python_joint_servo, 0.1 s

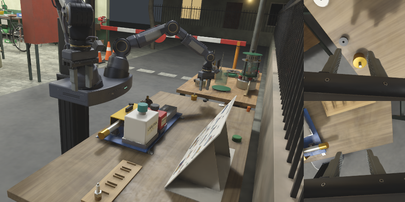R joints 38 11 -3 82 -15 74 -28, 351 -539 336, 0 0 -100, -17 -99 0, 48. L joints 26 56 -7 56 -13 60 -60, 557 487 103, -1 -1 -100, -59 -81 1, 51. Torso joints 580. Base. Camera 877 -1171 592, -37 86 -35, 91 41 7
right.servo_j([0.660, 0.199, -0.055, 1.432, -0.259, 1.284, -0.495])
right.gripper.move(0.048)
left.servo_j([0.451, 0.975, -0.131, 0.973, -0.223, 1.044, -1.048])
left.gripper.move(0.051)
torso.move(0.580)
base.move(0.000, 0.000, 0.000)

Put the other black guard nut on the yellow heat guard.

left.servo_j([0.483, 1.099, -0.174, 0.793, -0.164, 1.075, -0.843])
